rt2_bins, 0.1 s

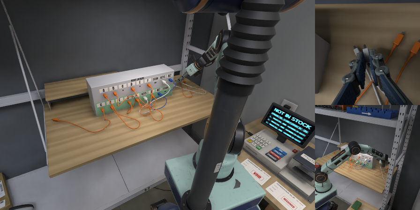R 713 -187 57, 55 34 -76, 52 -85 0, 10. Camera -280 349 583, 78 -29 -56, -33 -94 4

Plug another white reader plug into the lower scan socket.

0 111 127 132 128 129 119 255
